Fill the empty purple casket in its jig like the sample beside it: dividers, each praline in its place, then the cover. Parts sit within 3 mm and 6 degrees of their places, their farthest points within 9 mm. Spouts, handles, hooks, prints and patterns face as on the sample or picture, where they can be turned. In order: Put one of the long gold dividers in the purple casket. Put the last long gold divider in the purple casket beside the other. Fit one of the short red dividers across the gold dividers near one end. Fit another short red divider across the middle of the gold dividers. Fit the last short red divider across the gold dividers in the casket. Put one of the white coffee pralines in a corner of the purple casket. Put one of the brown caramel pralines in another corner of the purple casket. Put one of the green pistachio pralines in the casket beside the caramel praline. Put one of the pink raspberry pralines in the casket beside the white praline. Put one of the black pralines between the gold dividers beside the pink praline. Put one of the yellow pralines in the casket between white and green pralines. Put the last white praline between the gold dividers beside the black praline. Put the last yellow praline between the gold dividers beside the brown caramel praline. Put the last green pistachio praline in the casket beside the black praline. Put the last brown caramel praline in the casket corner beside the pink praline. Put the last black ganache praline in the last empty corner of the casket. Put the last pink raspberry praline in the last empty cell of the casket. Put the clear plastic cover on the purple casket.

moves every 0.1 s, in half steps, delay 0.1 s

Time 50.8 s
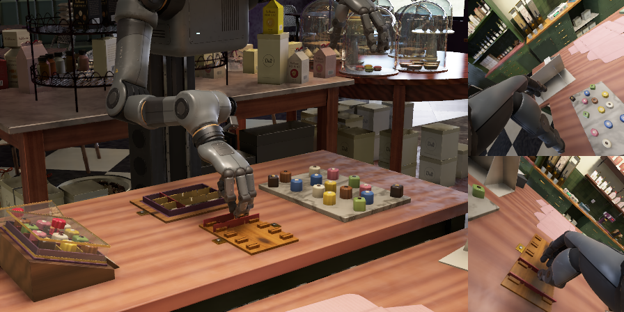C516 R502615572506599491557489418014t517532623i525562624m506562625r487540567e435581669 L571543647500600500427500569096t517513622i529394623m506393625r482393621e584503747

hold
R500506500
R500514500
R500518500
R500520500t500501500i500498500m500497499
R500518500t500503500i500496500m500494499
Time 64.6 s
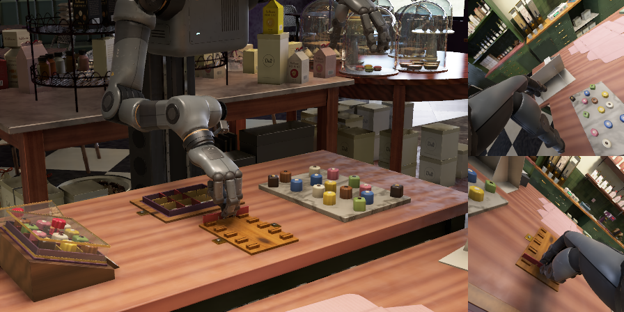C516 R497619579506599492557489419000t516541623i524553625m506554624r487540559e431584676 L571543647500600500427500569096t517513622i529394623m506393625r482393621e584503747

R493456513502476500500
R492468521502468500500r500501499
R490484525502464500500
R489492527502464500500
R487496529502464500500
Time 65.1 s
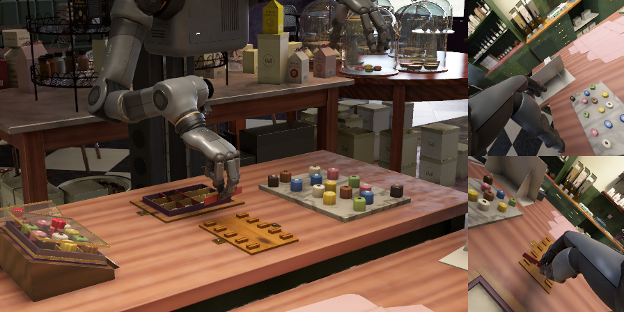C516 R495610584508600494577490436000t516541623i524553625m506554624r487542557e423581673 L571543647500600500427500569096t517513622i529394623m506393625r482393621e584503747

R487498529504462500500
R487500529504464500500
R487498527502464500500e481490494
R487500529504464500500
R489500529504464500500
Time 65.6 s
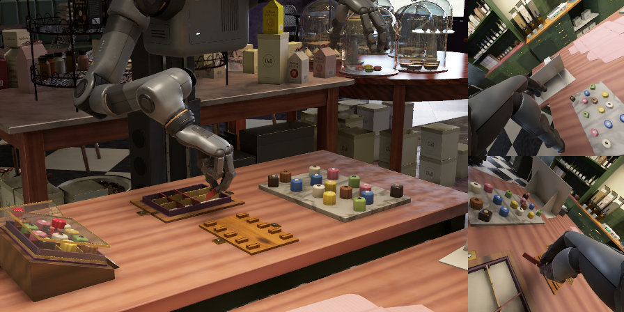C516 R492610592509600499593491466000t516541623i524553625m506554624r487542557e415577671 L571544647500600500427500569096t517513622i529394623m506393625r482393621e584503747

R489498527502464500500
R487498527502464500500
R487498527504464500500
R487498527504464500500
R489498529504464500500
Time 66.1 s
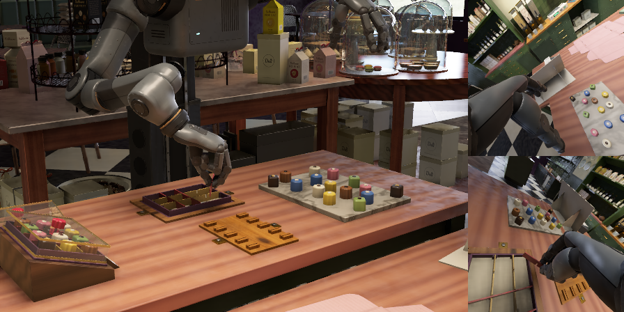C516 R488609599509600504600491499000t516541623i524553625m506554624r487542557e411574668 L571543647500600500427500569096t517513622i529394623m506393625r482393621e584503747

R489498529502464500500
R489500529502464500500
R487500527504464500500
R487498527504464500500
R489498529502464500500
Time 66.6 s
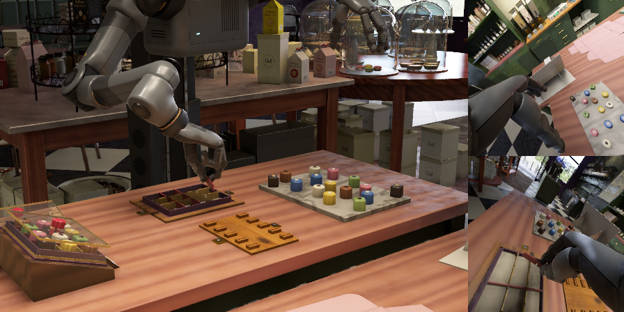C516 R485609607507599509594490532000t516541623i524553625m506554624r487542557e410571665 L571543647500600500427500569096t517513622i529394623m506393625r482393621e584503747

R489500531502464500500
R487504533502466502500
R489512527502474502500
R493520515502486500500t506528486r500501499
R497520506502494500500
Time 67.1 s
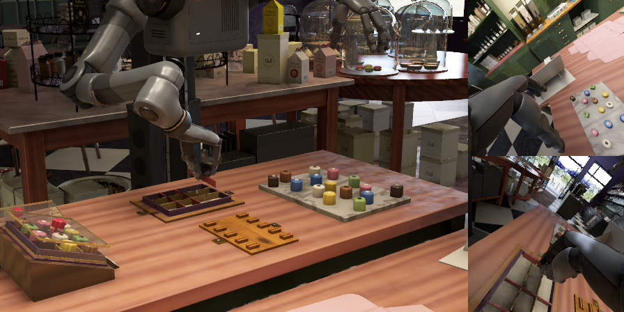C516 R482611615504599512581490557000t516541623i524553625m506554624r487542557e410569663 L571543647500600500427500569096t517513622i529394623m506393625r482393621e584503747

hold
hold
hold
R500506498
R500512498
R500516498500502498500
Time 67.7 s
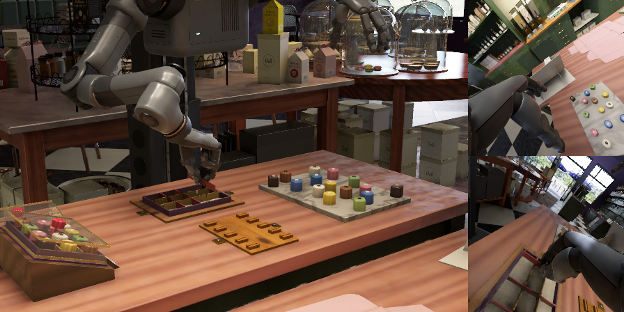C516 R482613616504599513580490558000t517541623i524553625m506553623r486543556e411569663 L571543647500600500427500569096t517513622i529394623m506393625r482393621e584503747

R500514498
R500514500
R502512502
R502508500
R502506498
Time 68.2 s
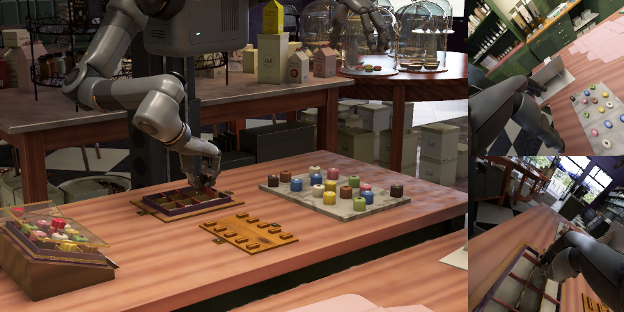C516 R482617615504599513581489558000t517541623i524553625m506553623r486543556e411570663 L571543647500600500427500569096t517513622i529394623m506393625r482393621e584503747

R502506498
R502504498
hold
R502502498
hold
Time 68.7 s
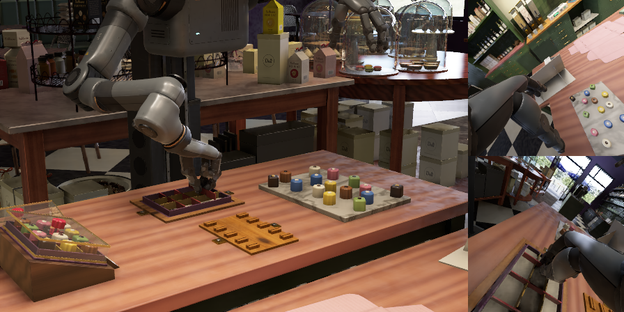C516 R482618615504599512581489558000t517541623i524553625m506553623r486543556e412570663 L570543647500600500427500569096t517513622i529394623m506393625r482393621e584503747

hold
R500504498496500498500t504528486i499482491m500488494
R500506498494500497500
R500506498496500496500
R500508500498500498500
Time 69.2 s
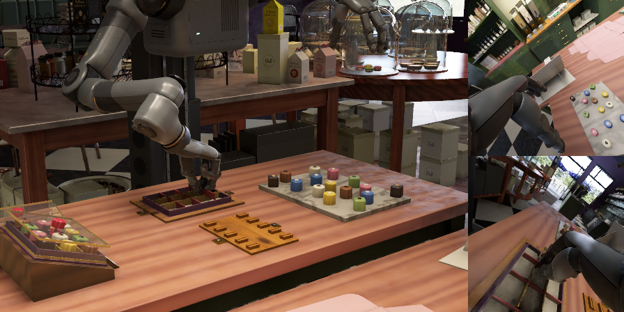C516 R482619615506599510581489558000t517541623i524553624m506553623r486543556e411571664 L570543647500600500427500569096t517513622i529394623m506393625r482393621e584503747

R500510498
R500512498
R500510498
R500510498
R502508500
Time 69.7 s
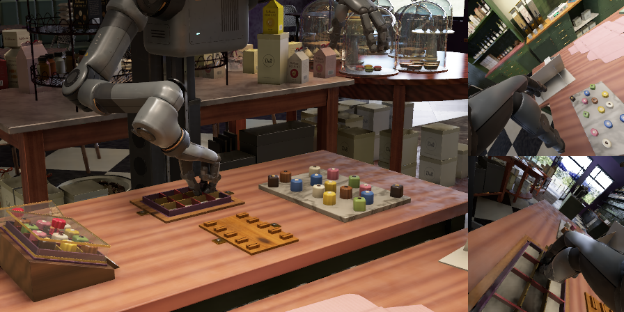C516 R482621615507599509581489558000t517541623i524553624m506553624r486543556e411571665 L571543647500600500427500569096t517513622i529394623m506393625r482393621e584503747

hold
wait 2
R500502500t502515494i499491496m500494497
Rt499500500i500499500m500499500
Rt500499500i500501500m500501500
R500500498t500498500i500501500m500502500
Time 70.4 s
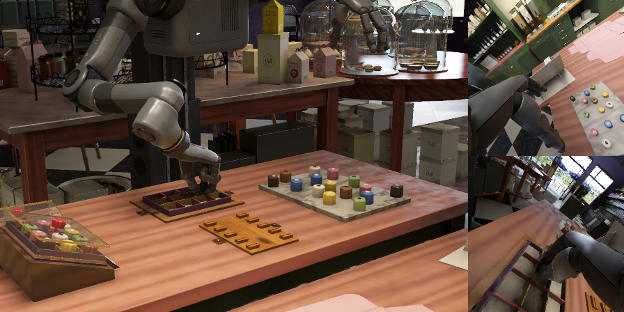C516 R482621615506599509581489558000t517541623i524554625m506553624r486543556e411571665 L571543647500600500427500569096t517513622i529394623m506393625r482393621e584503747

Rt500498500i500502500m500502500
Rt500497500i500502500m500503500
Rt500493500i501507500m500506500r500499504
R500498500t499491500r500497506
R500488502t499491501i500504500r500497507
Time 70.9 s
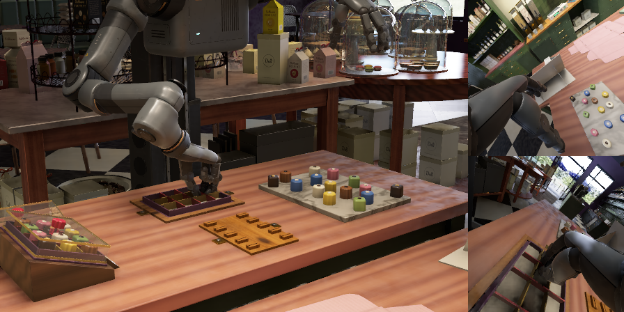C516 R482621615506599509581489558004t517537623i524558625m506558624r486543557e411571665 L571543647500600500427500569096t517513622i529394623m506393625r482393621e584503747

R500476502r500499506
R500456500t500500501r500500504
R500442500r500500503
R500448500
R498466502500500500500r500500501
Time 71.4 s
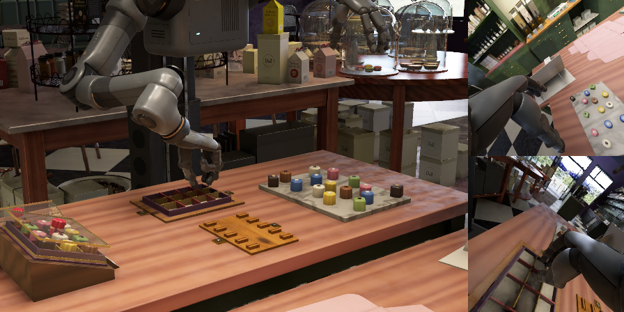C516 R482612615506599509581489558015t516530624i525562625m506561624r487540566e409569664 L571543647500600500427500569096t517513622i529394623m506393625r482393621e584503747

R498482500
R500494500
hold
hold
hold
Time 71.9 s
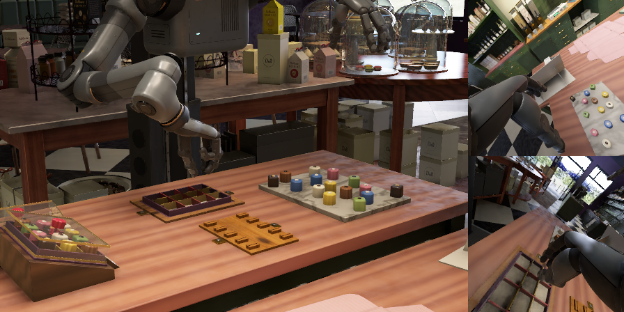C516 R482607615507599509581490558014t516531624i525562625m506561624r487540567e408569663 L571543647500600500427500569096t517513622i529394623m506393625r482393621e584503747

Rt500496501i500506502m500497498
Rt500483502i502520503m500487486
Rt500468501i503532501m500483469
Rt500463497i503534497m500489461
Rt500472496i502523496m500496471
Rm500499486
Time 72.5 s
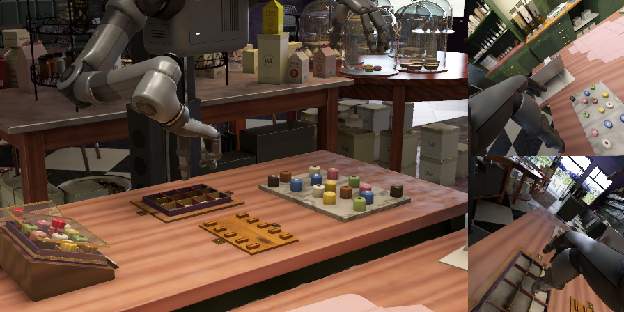C516 R482607615507599509581489558051t516502625i528594627m506544593r487540567e409569663 L571543647500600500427500569096t517513622i529394623m506393625r482393621e584503747

Rm500498494
Rm500500495
R502500500t501506502i500497501
R512500499t500512502i499492501
R526498497500504500500t500514502i499488501
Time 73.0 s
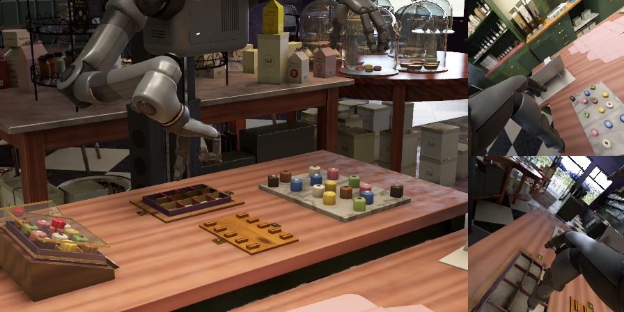C516 R482607615507599509581489558069t516488622i529604624m506544575r487540567e409569663 L571543647500600500427500569096t517513622i529394623m506393625r482393621e584503747

R548496497498516500500i499488500
R566494495498526502500i499490499
R572494497498532502500i499490500
R572492497498536502500t500503498i499488500
R572494497496538502500t500507499i499488500
